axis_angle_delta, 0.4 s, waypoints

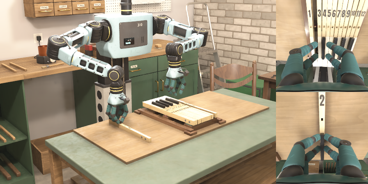R 398 -324 49, 0 0 -100, 0 -100 0, 5, tips 18 -10 130, 19 11 131, -19 11 130, -19 -10 130. L 439 12 125, 1 4 -100, 0 -100 -4, 20, tips 19 18 131, 19 -18 131, -19 -18 131, -19 18 132. Base. Camera 1696 -1213 652, -76 59 -29, 62 78 -2

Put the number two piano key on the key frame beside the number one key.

right position: -0.1 0.0 2.5; gripper: 0.0; thumb: 0.0 2.6 -1.5; index: 0.0 -3.9 -2.9; middle: 0.0 -3.5 -2.4; ring: 0.0 3.6 -2.6
left position: -0.4 6.3 1.5; rotation: -0.42 -0.77 0.47 7.4; gripper: 3.0; thumb: 0.0 0.5 0.0; index: 0.0 -0.5 0.0; middle: 0.0 -0.5 0.1; ring: 0.0 0.5 0.0
base: 0.0 0.0 0.0
